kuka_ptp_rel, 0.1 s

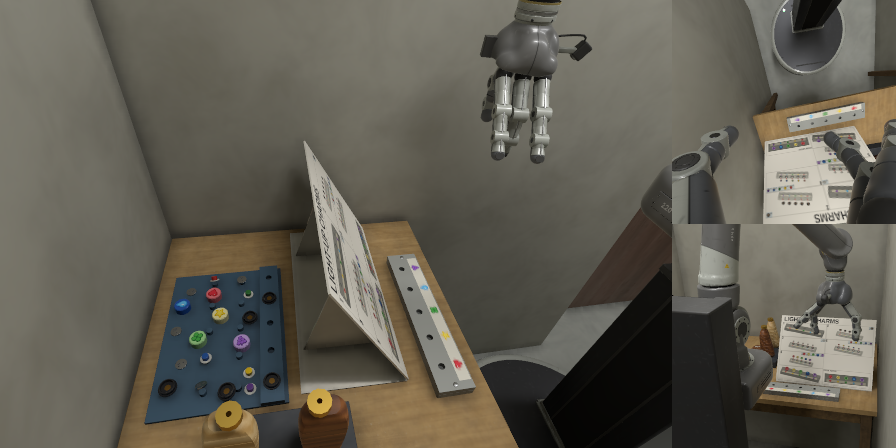R joints 10 3 -30 127 -15 59 -135, 355 -243 1169, -1 0 -100, 20 98 0, 116, tips 0 -74 176, 30 125 157, 0 65 178, -30 125 157. Torso joints 895. Base. Camera 720 359 1451, -9 -76 -64, -100 9 4

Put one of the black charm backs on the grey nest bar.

PTP_REL {A1 -1.06, A2 1.44, A3 0.80, A4 -1.92, A5 0.56, A6 0.61, A7 4.55}
GRIP(98.4)
SET_thumb({thumb_x 0.0, thumb_y 2.5, thumb_z 0.1})
SET_middle({middle_x 0.0, middle_y -3.9, middle_z 0.0})
